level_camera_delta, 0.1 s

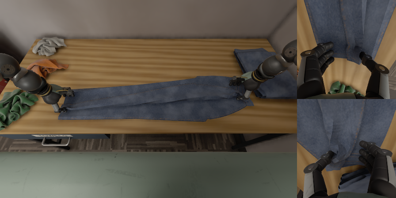R 489 610 400, 0 99 15, 0 -15 99, 67, tips 0 -43 145, 23 41 147, 0 41 147, -23 41 146. L -431 610 327, 1 99 15, 0 15 -99, 66, tips 0 43 145, 23 -41 147, 0 -41 147, -23 -41 147. Base. Head 0 60. Camera 1429, 0 87 49, 100 0 0

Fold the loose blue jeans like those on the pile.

R499499499495500500507t500495500i500506500m500505500r500506500 L500499497496500501508t500505500i500495500m500495500r500495500 B500500500
